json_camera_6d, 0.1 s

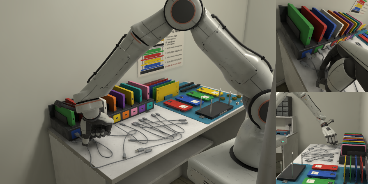R -204 210 1081, -20 90 39, 25 -33 91, 0, tips 25 55 156, 26 75 158, 9 61 105, -14 57 94, -31 55 84. Base. Camera 572, -2 -94 -34
{"arm": {"position": [-0.204, 0.210, 1.081], "rotation": [-0.945, -0.283, 0.162, 0.255, -0.331, 0.909], "gripper": 0.000, "thumb": [0.025, 0.055, 0.156], "index": [0.026, 0.075, 0.158], "middle": [0.009, 0.061, 0.105], "ring": [-0.014, 0.057, 0.094], "little": [-0.031, 0.055, 0.084]}, "base": [0.000, 0.000, 0.000]}

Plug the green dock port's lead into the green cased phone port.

{"arm": {"position": [-0.204, 0.210, 1.081], "rotation": [-0.945, -0.283, 0.162, 0.255, -0.331, 0.909], "gripper": 0.000, "thumb": [0.026, 0.065, 0.151], "index": [0.028, 0.065, 0.152], "middle": [0.009, 0.061, 0.101], "ring": [-0.014, 0.057, 0.090], "little": [-0.030, 0.056, 0.080]}, "base": [0.000, 0.000, 0.000]}
